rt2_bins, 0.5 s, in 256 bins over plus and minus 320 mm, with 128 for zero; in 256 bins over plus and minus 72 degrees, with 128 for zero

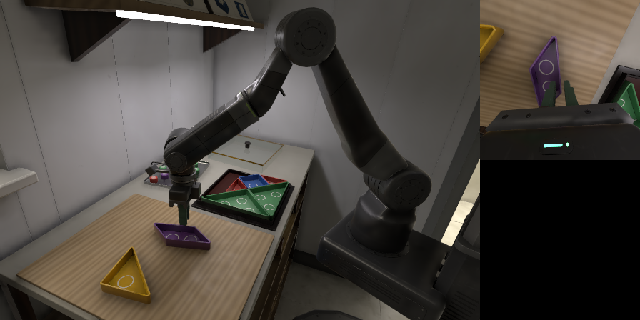R 464 374 63, 0 0 -100, 65 -76 0, 16. Base. Camera -76 727 548, 63 -66 -42, -71 -71 6

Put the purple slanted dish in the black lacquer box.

0 128 128 120 128 128 128 255 128 128 128
